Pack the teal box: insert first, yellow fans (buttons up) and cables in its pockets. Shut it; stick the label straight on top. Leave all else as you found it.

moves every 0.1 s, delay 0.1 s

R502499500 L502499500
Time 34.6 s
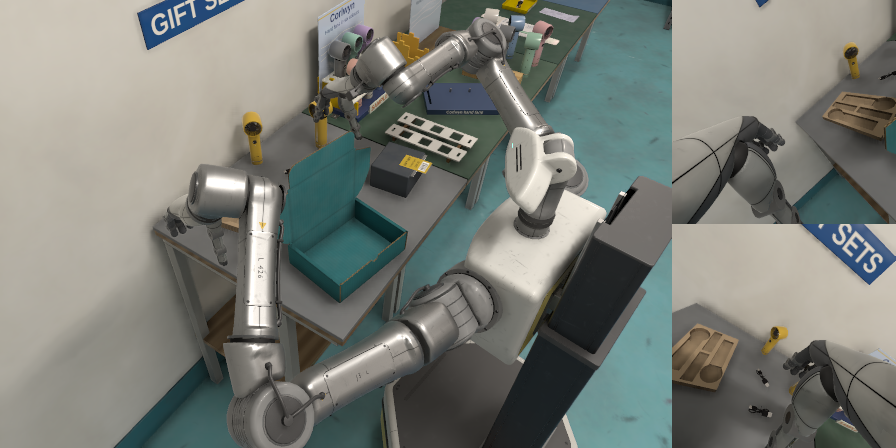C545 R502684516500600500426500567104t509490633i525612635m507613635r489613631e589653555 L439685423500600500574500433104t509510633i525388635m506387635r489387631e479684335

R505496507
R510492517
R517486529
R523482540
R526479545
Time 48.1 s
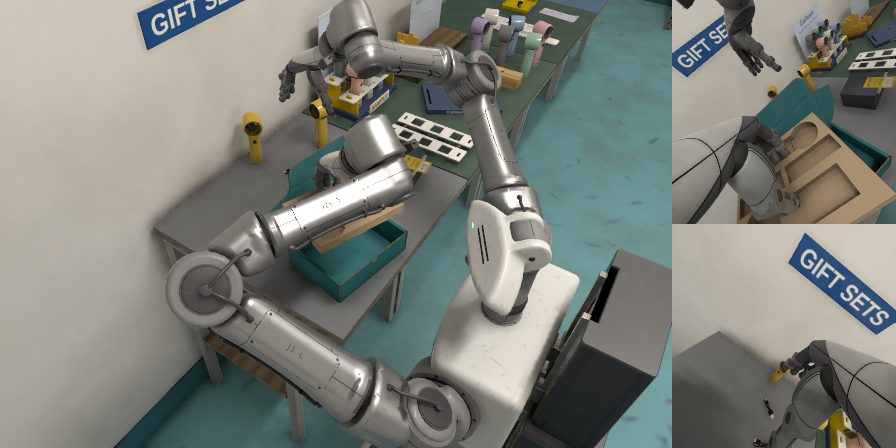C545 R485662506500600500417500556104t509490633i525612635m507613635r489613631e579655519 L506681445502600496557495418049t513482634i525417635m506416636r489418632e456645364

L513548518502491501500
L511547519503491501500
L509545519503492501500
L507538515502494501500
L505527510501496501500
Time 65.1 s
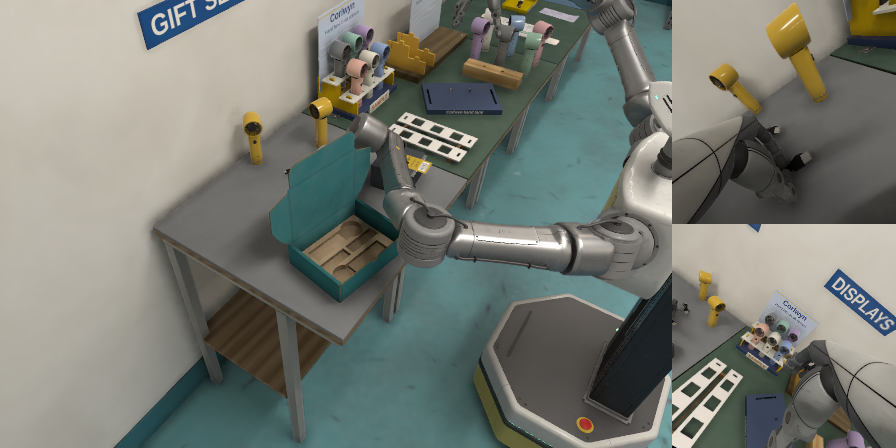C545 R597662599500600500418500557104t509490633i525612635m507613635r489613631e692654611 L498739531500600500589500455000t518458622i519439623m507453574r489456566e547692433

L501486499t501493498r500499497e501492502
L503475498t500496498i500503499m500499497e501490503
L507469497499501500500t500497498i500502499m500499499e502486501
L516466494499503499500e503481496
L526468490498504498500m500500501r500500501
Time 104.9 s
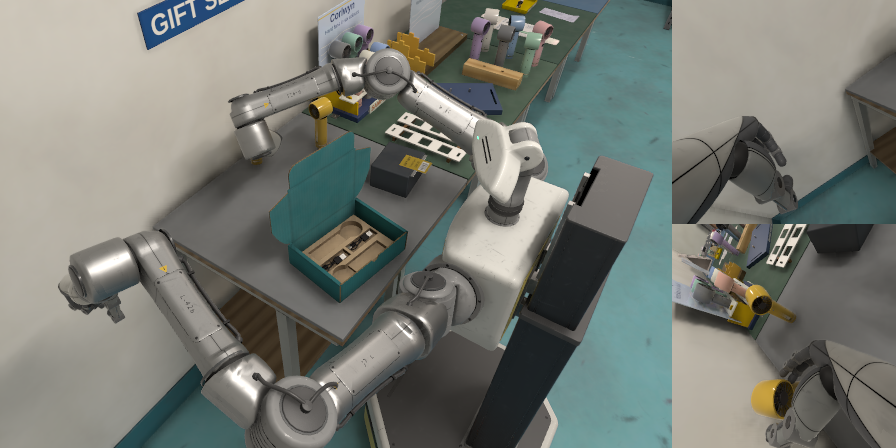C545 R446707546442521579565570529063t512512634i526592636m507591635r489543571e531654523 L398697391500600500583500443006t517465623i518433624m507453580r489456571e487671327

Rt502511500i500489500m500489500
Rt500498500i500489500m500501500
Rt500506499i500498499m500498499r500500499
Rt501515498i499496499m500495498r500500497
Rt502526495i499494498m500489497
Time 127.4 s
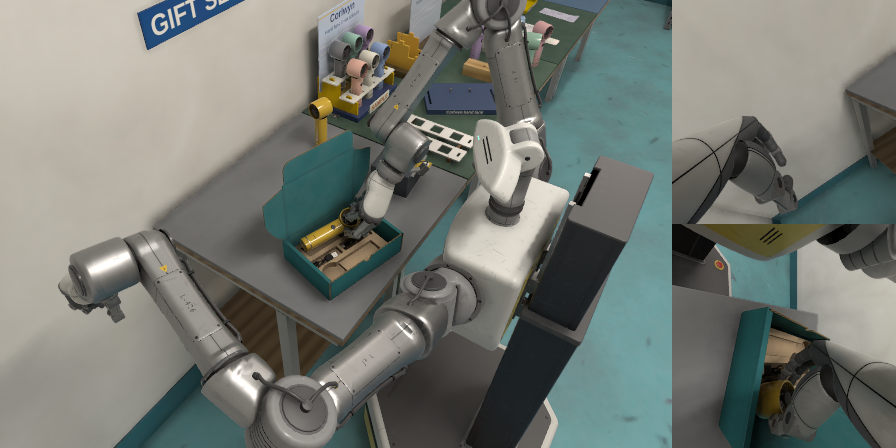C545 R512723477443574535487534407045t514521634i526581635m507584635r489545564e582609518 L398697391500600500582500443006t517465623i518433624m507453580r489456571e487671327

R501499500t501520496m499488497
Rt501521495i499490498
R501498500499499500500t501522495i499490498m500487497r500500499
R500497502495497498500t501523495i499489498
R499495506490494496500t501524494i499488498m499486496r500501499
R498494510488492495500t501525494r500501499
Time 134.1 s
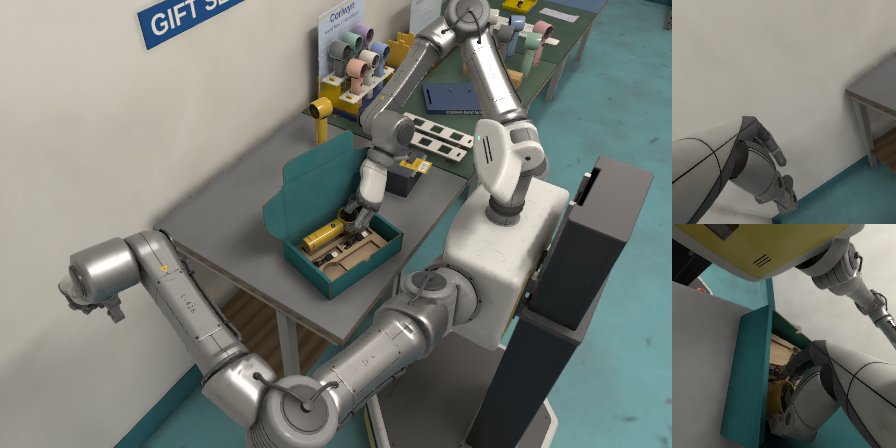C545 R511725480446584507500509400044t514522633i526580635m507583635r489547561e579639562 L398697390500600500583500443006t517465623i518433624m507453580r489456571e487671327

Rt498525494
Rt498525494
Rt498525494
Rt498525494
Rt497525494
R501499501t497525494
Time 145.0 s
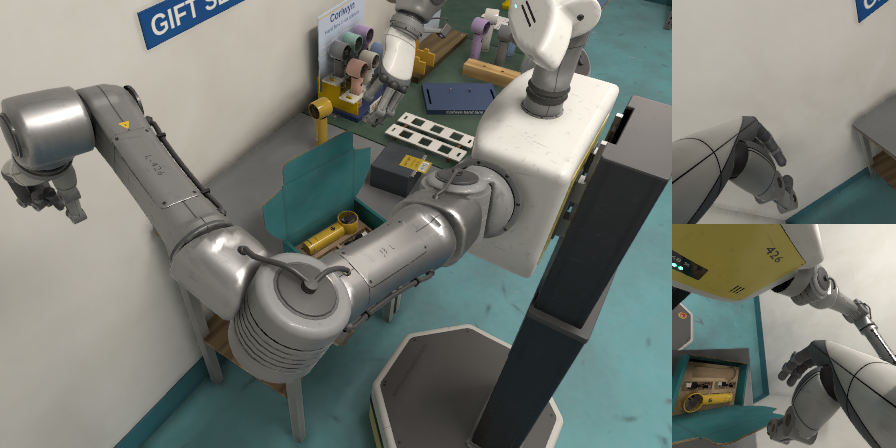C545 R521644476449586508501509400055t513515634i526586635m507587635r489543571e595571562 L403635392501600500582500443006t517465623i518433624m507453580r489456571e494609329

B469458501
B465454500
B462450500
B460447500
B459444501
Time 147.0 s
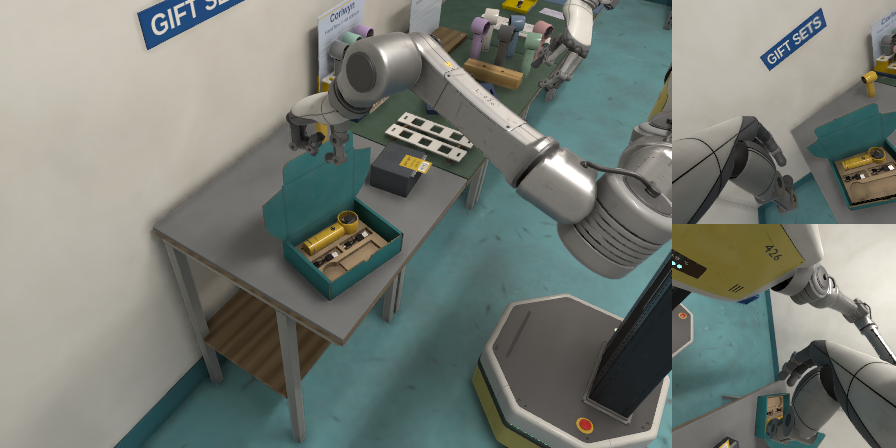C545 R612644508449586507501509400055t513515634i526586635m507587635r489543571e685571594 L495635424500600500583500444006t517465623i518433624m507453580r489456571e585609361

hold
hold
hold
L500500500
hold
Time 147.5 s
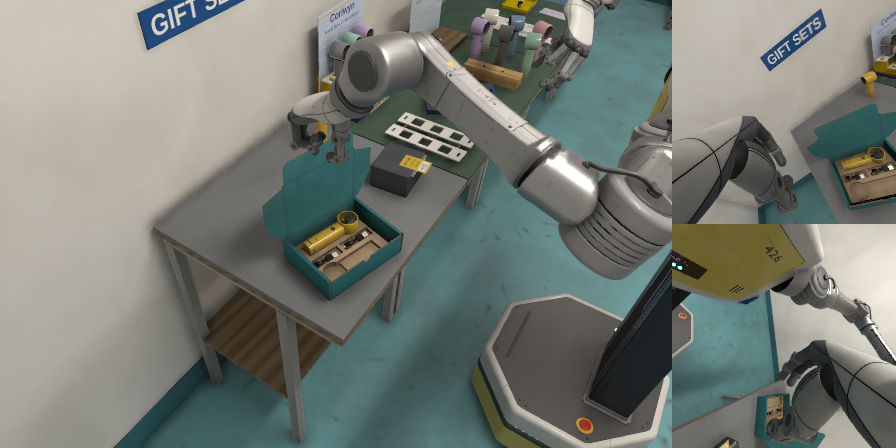C545 R613644508449586507501509400055t513515634i526586635m507587635r489543571e685571594 L495635423500600500583500444006t517465623i518433624m507453580r489456571e585609360

hold
Lt499503502i500496504m500500503
Lt497512508i498484510m499500517
Lt494529512i503468512m498482541
Lt493538509i505463507m499448550
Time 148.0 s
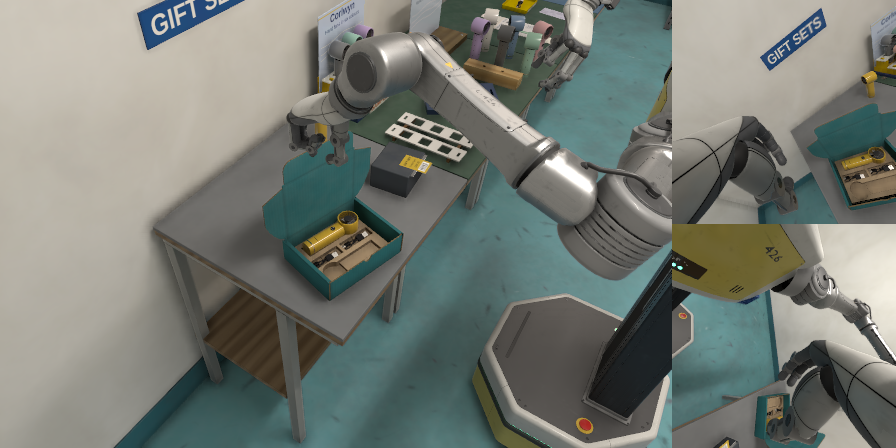C545 R613644508449586507501509400055t513515634i526586635m507587635r489543571e685571594 L495635423500600500583500444018t515472628i517422632m506454591r489456571e585609360

Lt495532502i507473501m500438536
Lt497518498i505488498m502459513
Lt499508498i503496499m502478501
Lm501492499
hold
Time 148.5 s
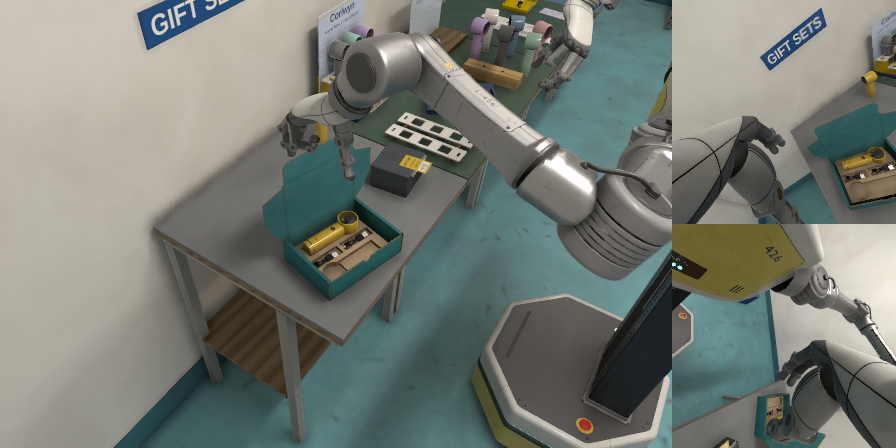C545 R613644508449586507501509400055t513515634i526586635m507587635r489543571e685571594 L495635423500600500583500444104t509510633i525388635m507390636r489456571e585609360

L502499501t500499501i500502501m500501500
L501502510t501495501i500505501m500505500
L500506522500501501500t501492501i500508500m500508500
L499511536500503501500t502489501i500510500m500510500
L499516547500503501500t501492500i500510499m500511500
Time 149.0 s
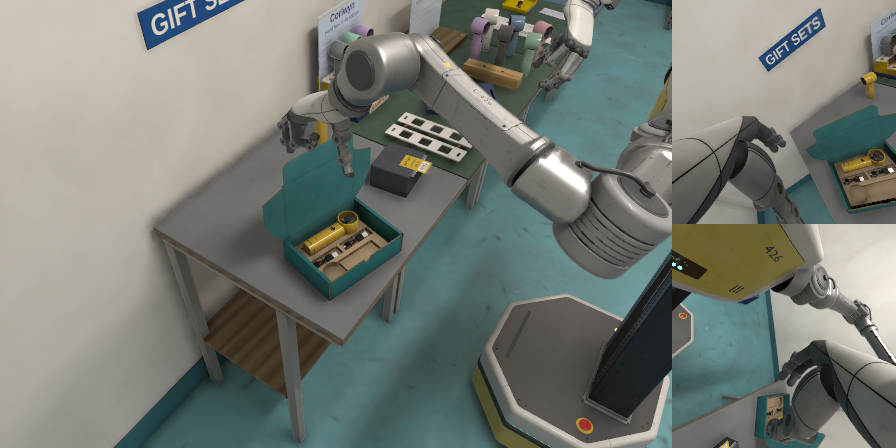C545 R613644508449586507501509400055t513515634i526586635m507587635r489543571e685571594 L495637429500600500582500443094t510505634i525395636m507394635r489456571e581610363

L498518552500503501500i500510500m500510500
L498518553501503501500t501498498i500505500m500505500
L498517553501503500500i500503500m500503500
L498517552t501495500
L498516552500502501500i500502500m500502500e474509532
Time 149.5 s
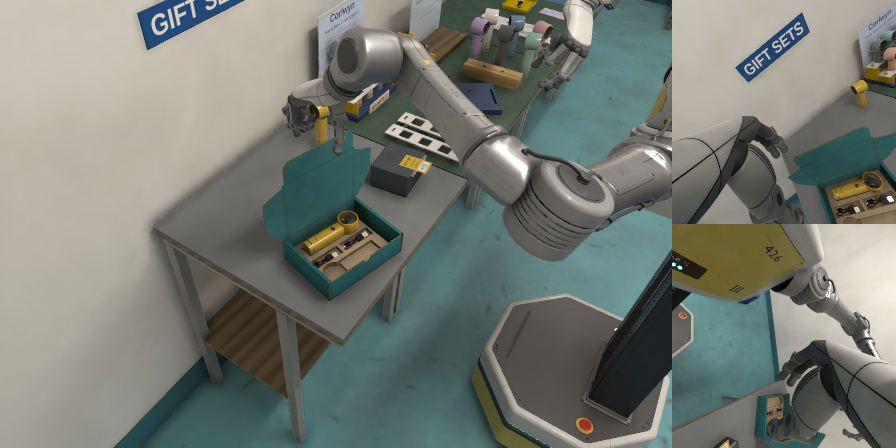C545 R613644508449586507501509400055t513515634i526586635m507587635r489543571e685571594 L493646454500600501579501439076t511497634i525405635m507405635r489456571e570614373

L498516553500503501500t500489500i500505500m500506499r500500498
L498516553500503501500t500499500i501500500m500501500r500501500
L498517553500502500500t500501500m500499500
L498516552500502500500t500503500i500497500r500500501
L498516553500502500500
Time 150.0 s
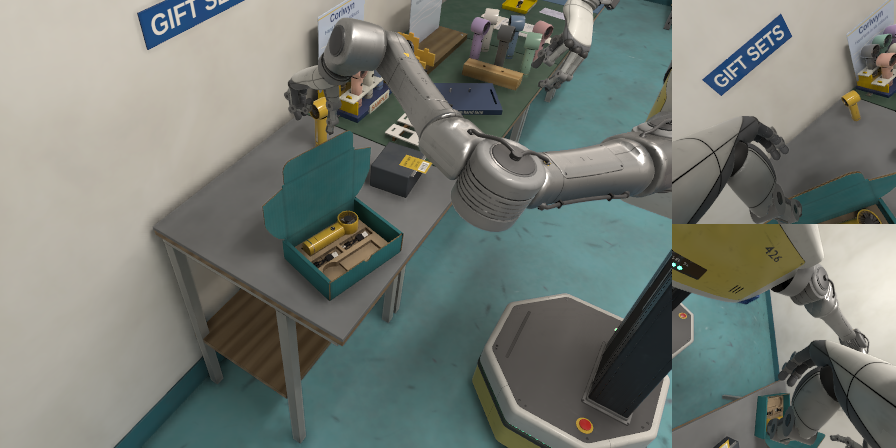C545 R613644508449586508501509400055t513515634i526586635m507587635r489543571e685571594 L491655483500600500577500436068t512491634i526407635m507408635r489457571e557620392

L498516553500502500500e483510546
L497516553
L497515553500501500500
L498516552499502500500
L499517552
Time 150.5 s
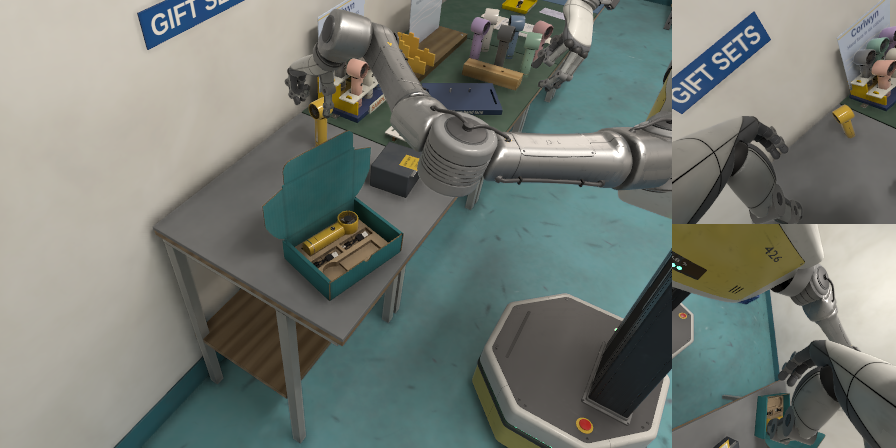C545 R613644508449586508501509400055t513515634i526586635m507587635r489543571e685571593 L488665514502600499574498433069t512492634i525406635m507407635r489457571e547627422

L500517552500501500500
L501517552500502500500
L501518552e505510554
L502519551501501501500
L504518551501501501500
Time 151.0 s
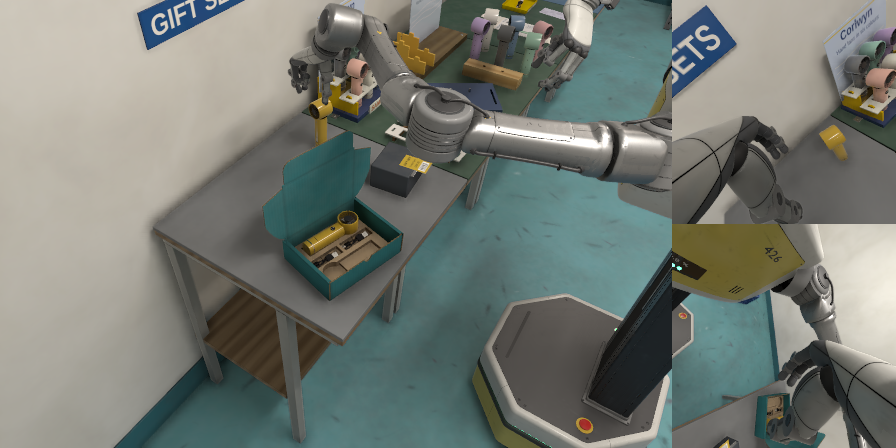C545 R613644508449586508501509400055t513515634i526586635m507587635r489543571e685570593 L488676542503600498572496431069t512492634i525406635m507407635r489457571e548632450

L506520550501502502500
L507520549502502502500
L506517540
L505513530501501501500
L504507515
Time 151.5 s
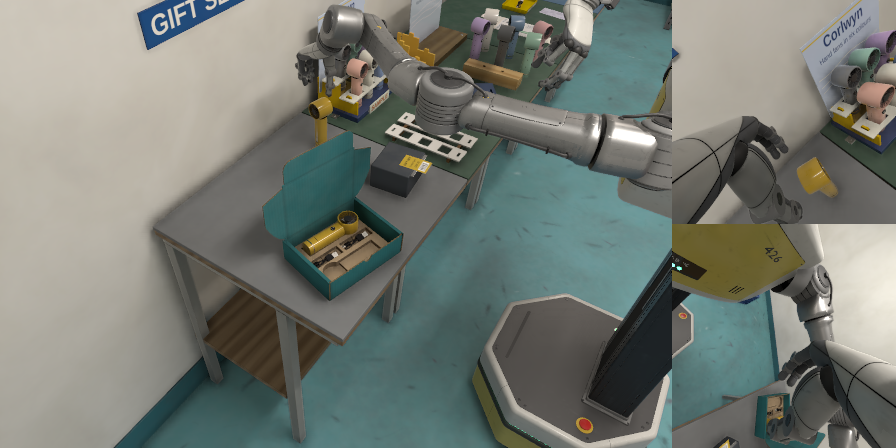C545 R613644508449586507501509400055t513515634i526586635m507587635r489543571e685570593 L490685565502600499570498429069t512492634i525406635m507407635r489457571e555638473

L502502504
hold
L501499497501500501500
L502499498
hold
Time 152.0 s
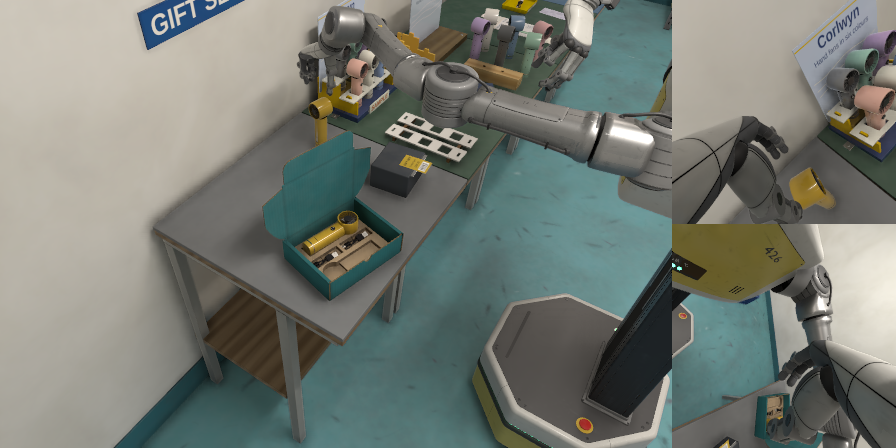C545 R613644508449586507501509400055t513515634i526586635m507587635r489543571e685570593 L490687570501600500570499428069t512492634i525406635m507407635r489457571e558640478

hold
hold
hold
L502499496
hold
hold
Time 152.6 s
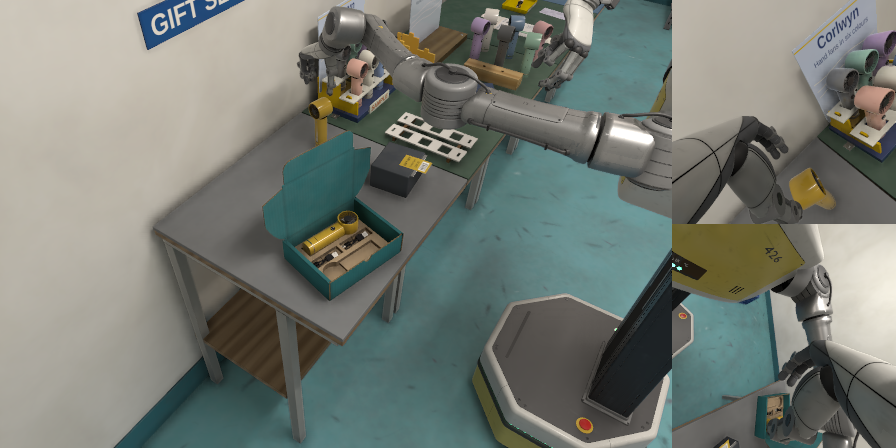C545 R613644508449586507501509400055t513515634i526586635m507587635r489543571e685570593 L490687570501600500570499428069t512492634i525406635m507407635r489457571e558640477

hold
L502500499
L502506499
L502514499
L501523499
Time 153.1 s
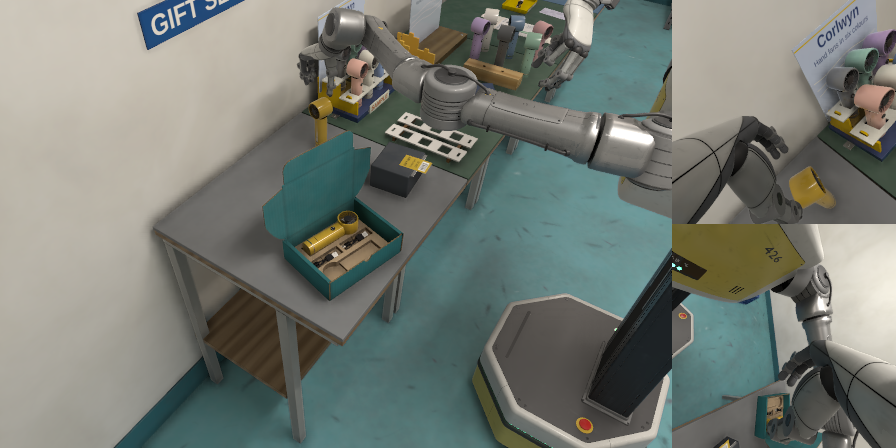C545 R613644508449586507501509400055t513515634i526586635m507587635r489543571e685570593 L490689570501600500570499428069t512492634i525406635m507407635r489457571e557640477

L501527499500500500500
L502527499e505512509
L503522499e504510507
L503517498
L502514498
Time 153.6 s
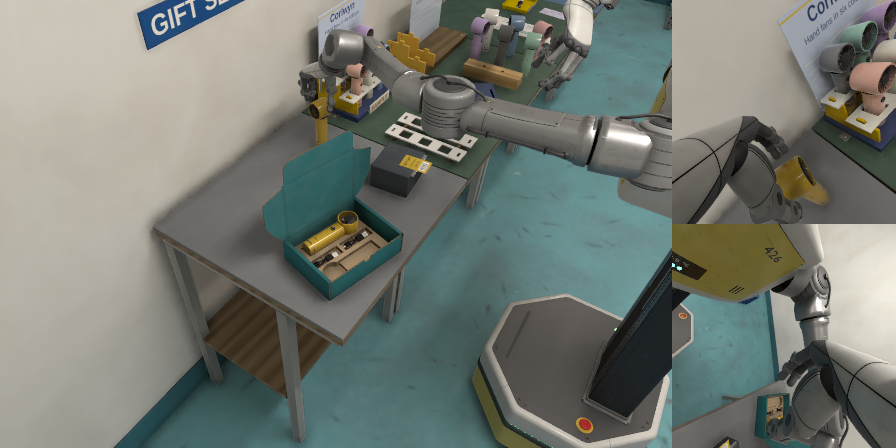C545 R613644508449586507501509400055t513515634i526586635m507587635r489543571e685570593 L490703570501600500570499428069t512492634i525406635m507407635r489457571e559648478

L502508498
L502502498
hold
hold
Lt500497500i500502500m500502500
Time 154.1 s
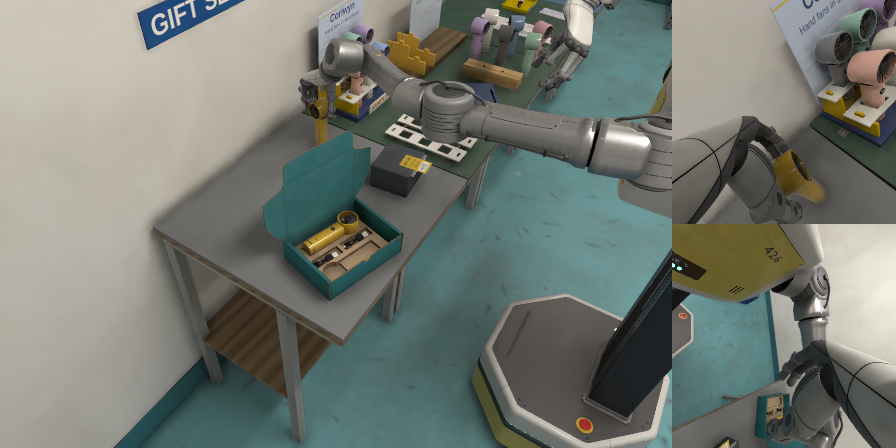C545 R613644508449586507501509400055t513515634i526586635m507587635r489543571e685570593 L490706570501600500570499428069t512492634i525406635m507407635r489457571e559649479

Lt501494500i500506500m500505500
Lt501491500i500509500m500508500
Lt502490500i500510500m500510500
Lt502489500i500511500m500511500
Lt500499500i500501500m500501500
Lt500492499i500503500m500503499r500500498
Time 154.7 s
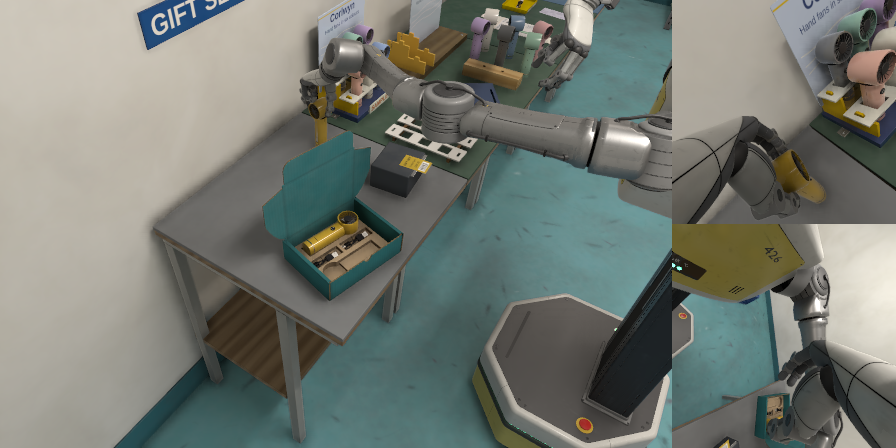C545 R613644508449586507501509400055t513515634i526586635m507587635r489543571e685571593 L490706570501600500570499428049t513482634i525418635m507417635r489457571e559649479

Lt501481497i499507499m500507498r500500497
Lt502475495i499511498m500511497r500500497
Lt501477495i499511498r500500497
Lt502475494i499515497m499515496r500500497
Lt502475494r500500497
Lt502475494r500500497
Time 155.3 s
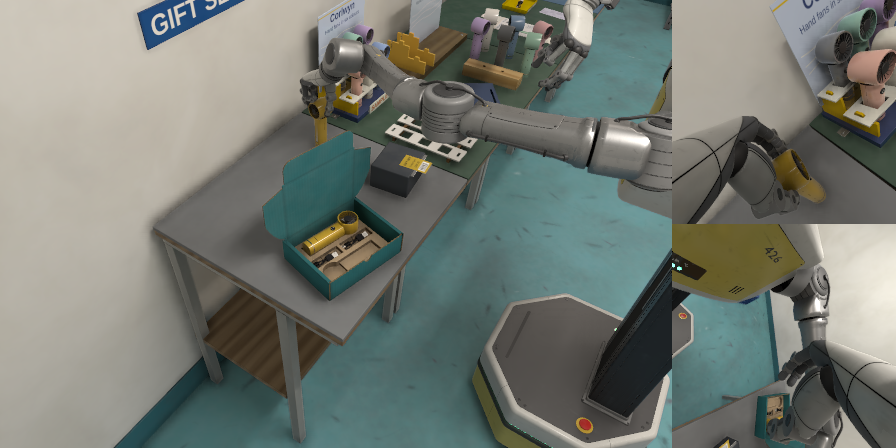C545 R613644508449586507501509400055t513515634i526586635m507587635r489543571e685570593 L490706570501600500570499428046t514479634i526418635m507417635r489456567e559649479

Lt502475494r500499497
Lt502474494m500513497r500499497
Lt502474494r500499497
L503497498t502474494r500499498
Lt502474494
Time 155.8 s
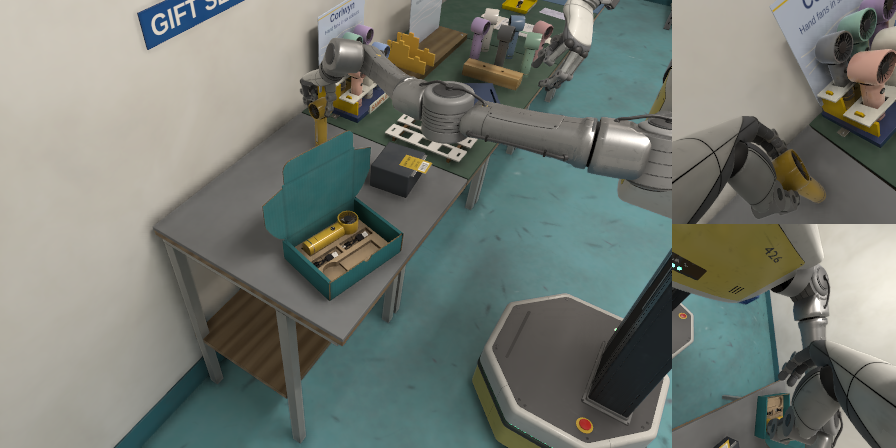C545 R613644508449586507501509400055t513515634i526586635m507587635r489543571e685570593 L490706570501600500570499428045t514480634i526419635m507418635r489455562e559649478

L502498498t502474494r500498499
Lt502474494
Lt502474494
L502493496500501500500t502474494
L503484490500503500500t502474494
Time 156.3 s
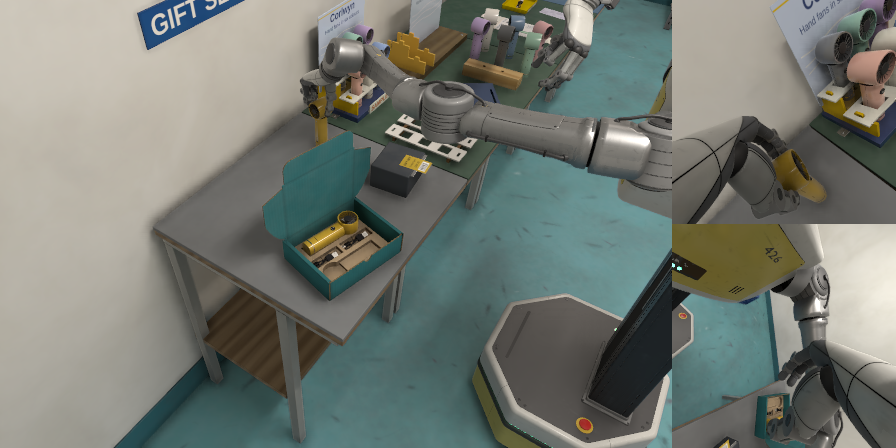C545 R613644508449586507501509400055t513515634i526586635m507587635r489543571e685570593 L490706570501600500570499428045t514480634i526419635m507418635r489453560e559649478

L503482478500508500500t502474494
L503489462500514500500t502474494
L503497452500518499500t502474494
L503502451500518499500t502474494
L503505463500514499500t502474494
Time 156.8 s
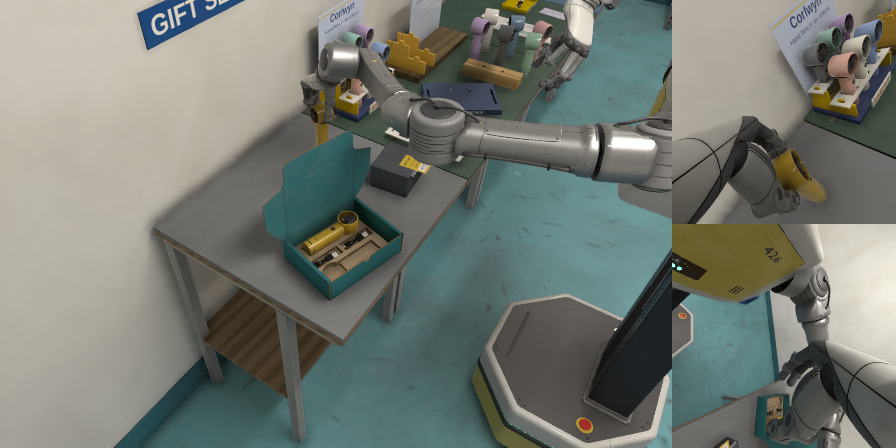C545 R613644508449586507501509400055t513515634i526586635m507587635r489543571e685571593 L491701553500600499553499415045t514480634i526419635m507418635r489453560e550647459

L502508481500508499500t502474494
L502509495t502474494e500502502
L502508500t502474494e502502504
Lt502474494
L502500499t502474494
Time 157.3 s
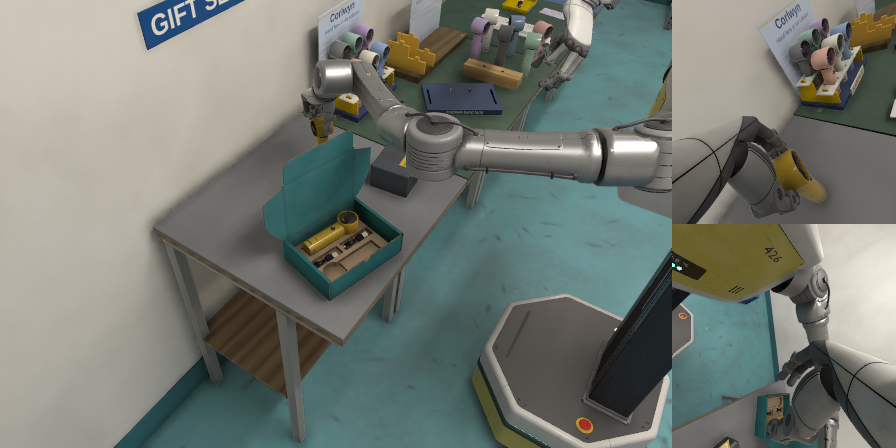C545 R613644508449586507501509400055t513515634i526586635m507587635r489543571e685570593 L492706547501600499544499410045t514480634i526419635m507418635r489453560e548649448

Lt502474494
L501499499t502474494
Lt502474494
Lt501487498i499507499m499507499
Lt500501500i500501500m500501500
Li500499500m500499500
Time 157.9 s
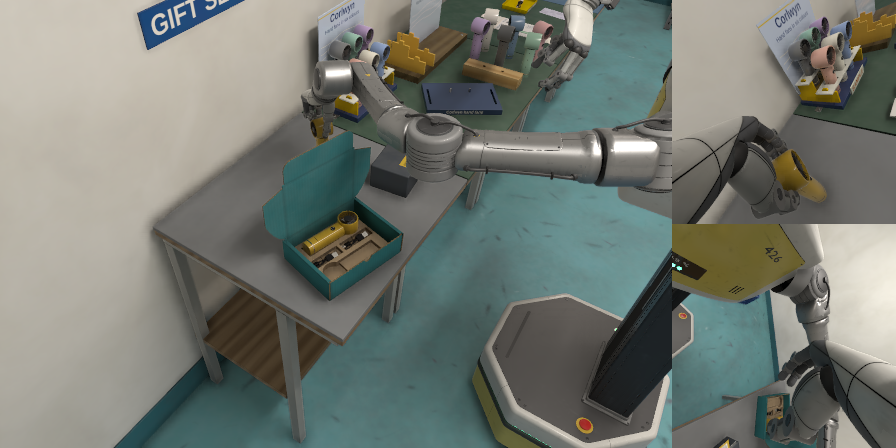C545 R613644508449586507501509400055t513515634i526586635m507587635r489543571e685570593 L491706546501600499544499410046t514480634i526419635m507418635r489453560e548649449

hold
Lt500499500i500499500m500499500
Lt500500499i500499500m500499500
Lt499504500i500495500m500495500
Lt499509500i500490500m500492500r500502505
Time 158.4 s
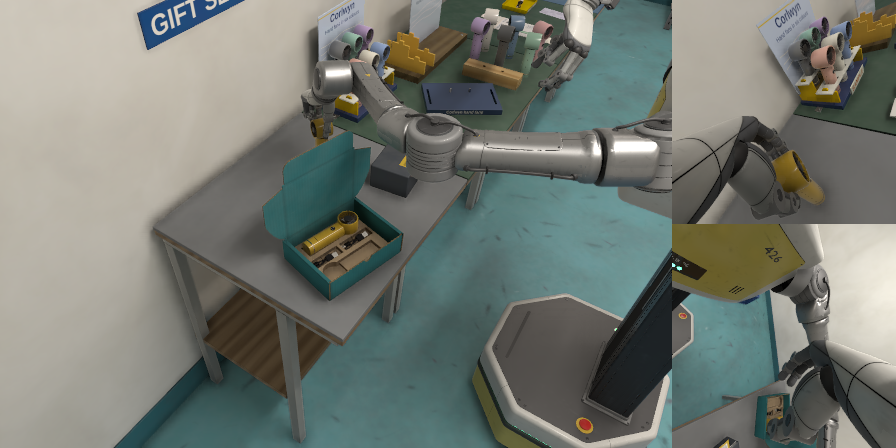C545 R613644508449586507501509400055t513515634i526586635m507587635r489543571e685570593 L491706546501600499544499410050t513482634i526417635m507416636r489453560e548649449

Lt498510500i500490500m500491500r500503507
Lt499506500i500494500m500495500r500503507
Lr500501506
hold
Lr500500503
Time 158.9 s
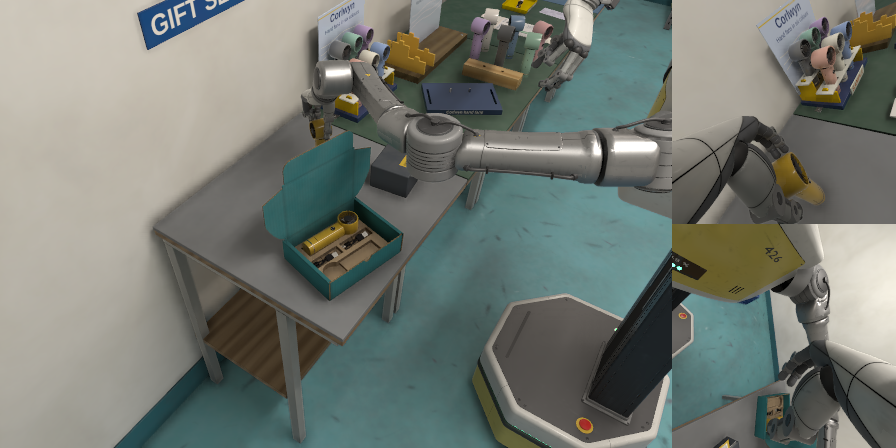C545 R613644508449586507501509400055t513515634i526586635m507587635r489543571e685570593 L491706546501600499544499410070t512492634i526406635m507407636r489457568e548649449

hold
hold
hold
hold
L501500500
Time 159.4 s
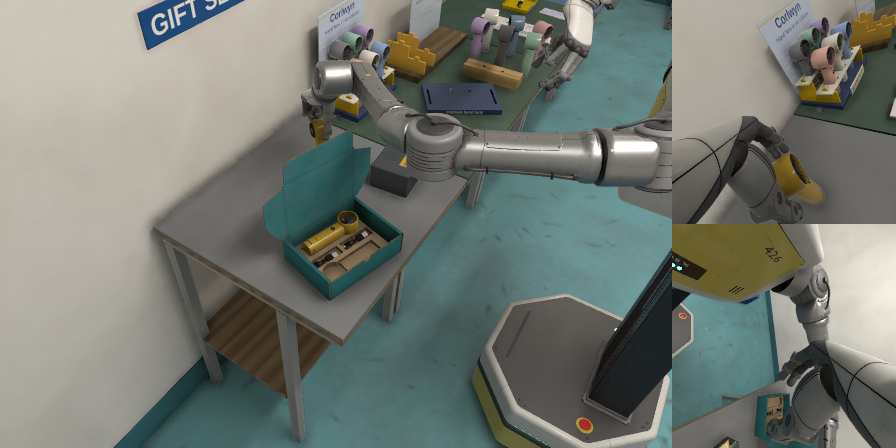C545 R613644508449586507501509400055t513515634i526586635m507587635r489543571e685570593 L491706546501600499544499410070t512492634i526406635m507407636r489457571e548649449

L501500501
hold
hold
hold
R502492496499504500500 L501489499
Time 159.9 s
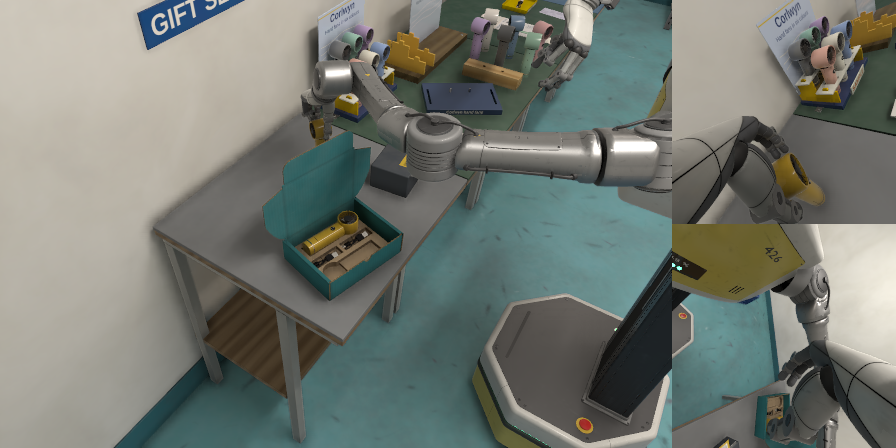C545 R613644508449586507501509400055t513515634i526586635m507587635r489543571e685570593 L491706547501600499544499410070t512492634i526406635m507407636r489457571e548649449

R503485492498508499500 L501479500500500501500
R505477488497512499500 L503471501498501503500
R506472486496515499500 L505471503495502505500
R506468485495516499500 L508482505490505507500
R505468485495517499500 L511494508487507509500
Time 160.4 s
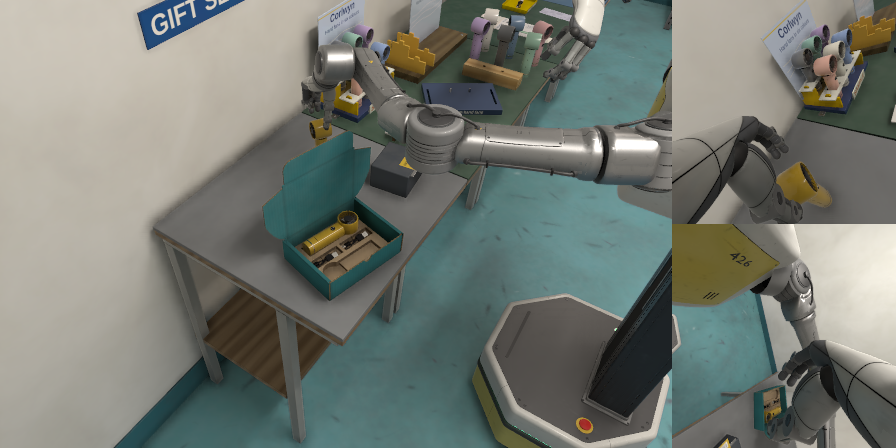C545 R614635504452587512485505401055t513515634i526586635m507587635r489543571e691562586 L491696547497600496543497410070t512492634i526406635m507407636r489457571e548643450

R504469486495517499500 L511502509485507511500
R505470486495516498500 L512504508485507511500
R505470485495516498500 L512503507485507511500
R505469485495517499500 L512504507485508511500e508495524
R505469485495517499500 L513504508485508511500e509495524
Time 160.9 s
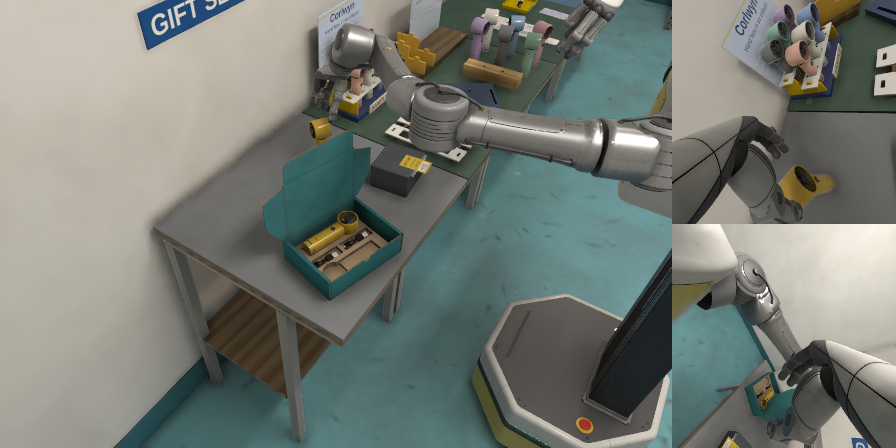C545 R616619496460590517455497411055t513515634i526586635m507587635r489543571e704549569 L496696550477593472533480408070t512492634i526406635m507407636r489457571e550639460

R505470486496516499500e517489475 L513504507485507511500e510497525
R504475488497513500500e507495486 L512504507485507511500
R503482492497509500500e500498495 L511506507486507510500
R501491496e498499499 L511506507486507510500
R501497499500501500500e497500501 L512505507485507511500
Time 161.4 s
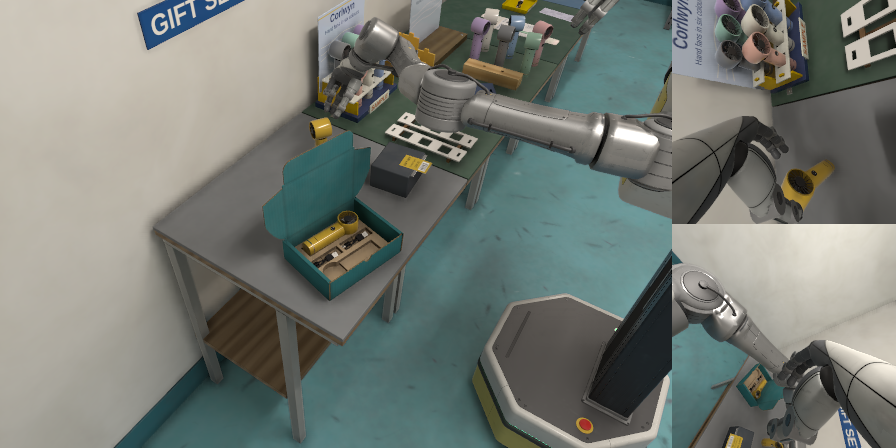C545 R618605490466592520434492425055t513515634i526586635m507587635r489543571e712544558 L501698553455576453526461412070t512492634i526406635m507407636r489457571e555637472

L512505506485508511500
R502499499 L512505506485508511500
L512505505485507511500
L511506505485507510500
L511506505485507510500
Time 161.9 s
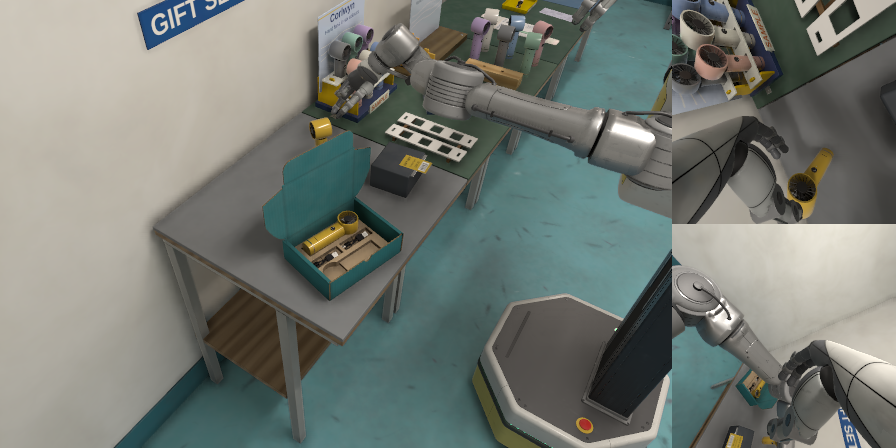C545 R619604490467592520433492426055t513515634i526586635m507587635r489543571e712544558 L506701557434548442525441423070t512492634i526406635m507407636r489457571e562640485

L511506505486507510500
L509504503489506509500
L506503502492505506500
L504501500496502503500
hold
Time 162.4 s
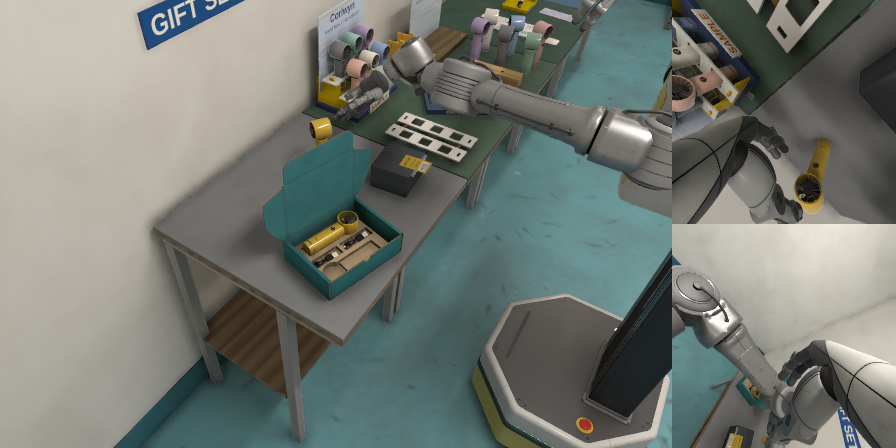C545 R619604490466592520433492426055t513515634i526586635m507587635r489543571e712544558 L509703559423526442526430434070t512492634i526406635m507407636r489457571e566642491

L501499499500500500500
hold
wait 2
R501500498 L500499498
R501500497
hold
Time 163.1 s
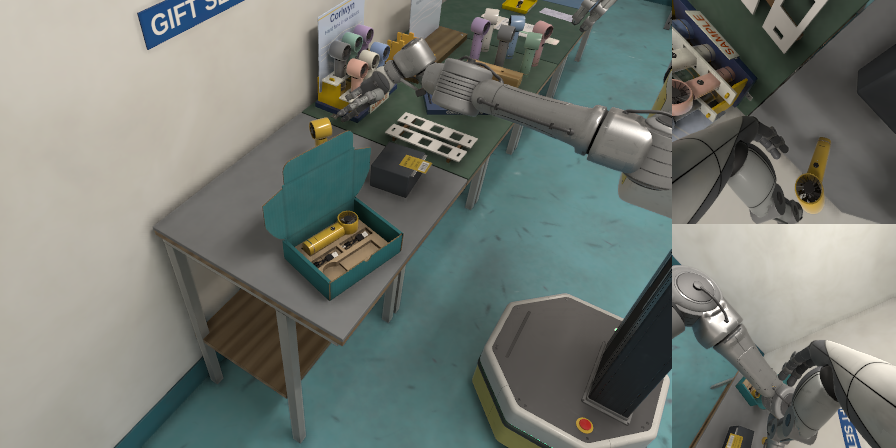C545 R618605490466592520433492426055t513515634i526586635m507587635r489543571e712544558 L509703559422525442527429434070t512492634i526406635m507407636r489457571e567643491

hold
hold
L495501494
L488503489e496501496
L482504484499500500500
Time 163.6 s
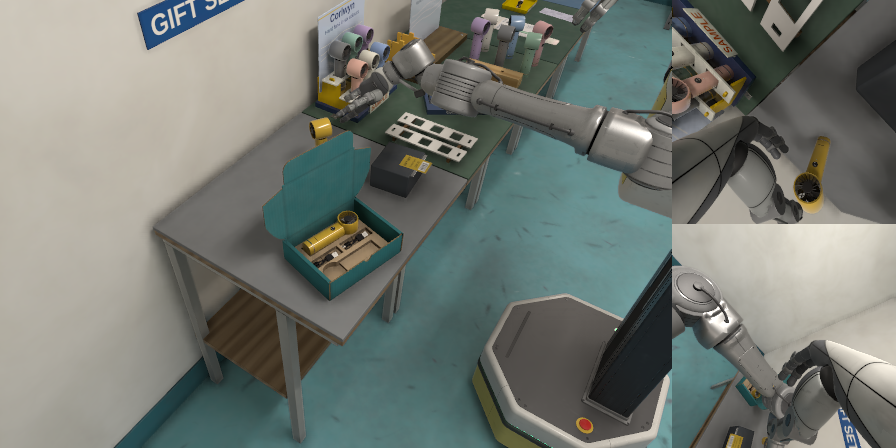C545 R619605490466592520433492426055t513515634i526586635m507587635r489543571e712544558 L507704557422525442527429434070t512492634i526406635m507407636r489457571e566643490

L479504482
L480506482
L482504484
L486504488
L489503490
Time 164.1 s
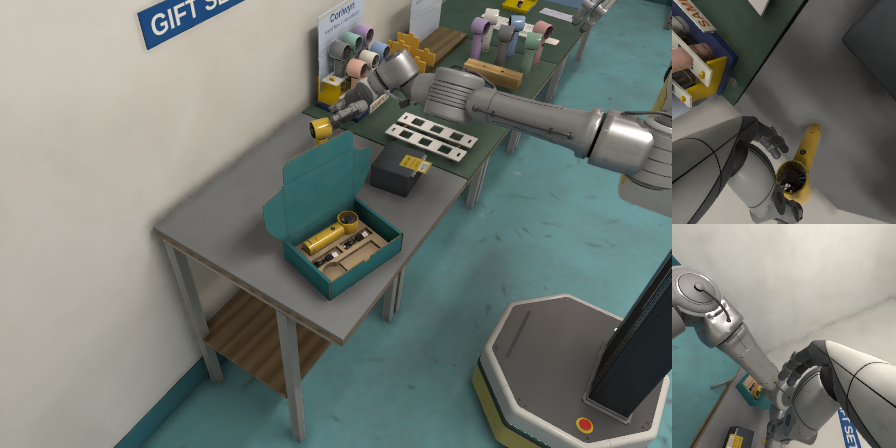C545 R618605489466592520433492426055t513515634i526586635m507587635r489543571e712544557 L497707549422524442527429435070t512492634i526406635m507407636r489457571e562644484

L495501494
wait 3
Lt500499500i500502500m500502500
Lt501495500i500505500m500505500
Lt501492500i500508500m500509500
Lt502490500i500510500m500510500
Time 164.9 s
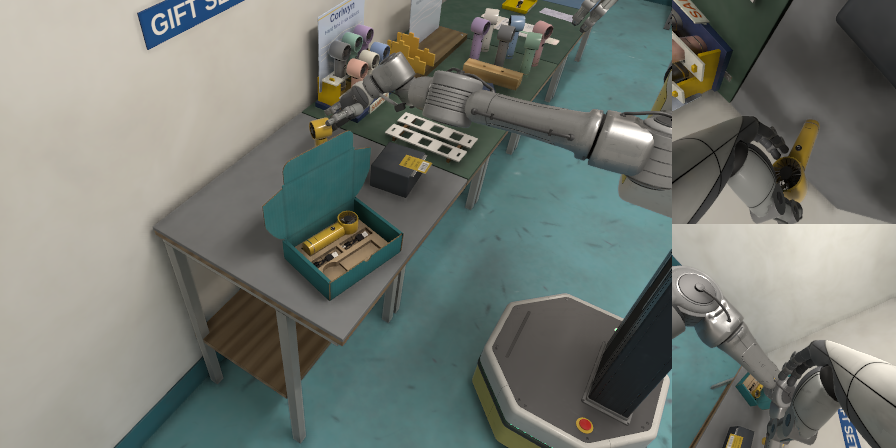C545 R618605490466592520433492426055t513515634i526586635m507587635r489543571e712544557 L495707548422524442527429435067t512491634i526408635m507409636r489457571e561645483

Lt502489500i500511500m500511500
Lt501495500i500506500m500506500
Lt500503500i500498500m500505500
Lt500492499i499504499m499504498r500500499
Lt501481497i499509499m499508497r500500497
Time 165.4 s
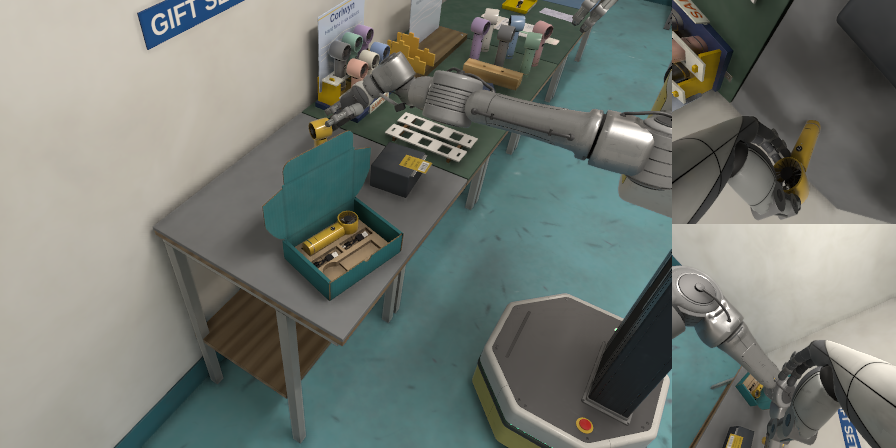C545 R618605490466592520433492426055t513515634i526586635m507587635r489543571e712544557 L495707548422524442527429435051t513485634i526416636m507420636r489457571e561645483

Lt502472494i499514498m499511496
Lt502474495i499512498r500500497
Lt502473494i499515497m500513496r500500497
Lt502473494m500514496r500500497
Lt502473494r500500497
Lt502473494r500499497
L500499498t502473494i500513498r500499497
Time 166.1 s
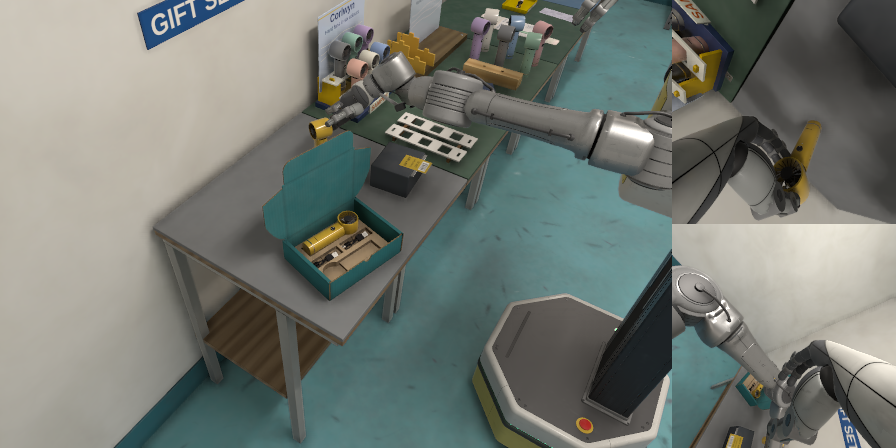C545 R619605490466592520433492426055t513515634i526586635m507587635r489543571e712544557 L495707548422524442527429435046t513482634i525419635m507421636r489456565e561644483

L500493498t502473494r500499497
L501487497t501473494
L507478493501498499500t501474494r500499498
L515472487503496496500t501474494i499511498e492474486
L521469481505495494500t501474494r500498499
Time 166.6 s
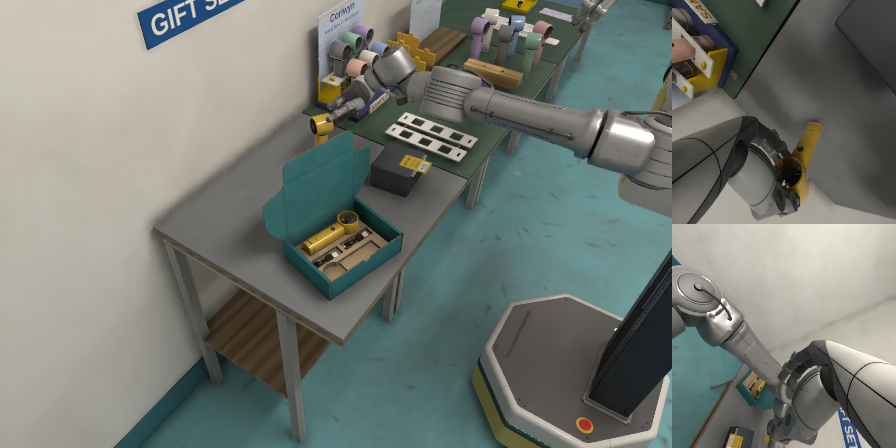C545 R618605490467592520433492426055t513515634i526586635m507587635r489543571e712544557 L497701546423526441526429434045t513481634i526420635m508420636r489455561e559641481

L525467476507493492500t501474494
L528466473508492491500t501474494
L530466471508491490500t501474494
L532466469508491489500t501474494m499515495
L532466467508491489500t501474494e493475461
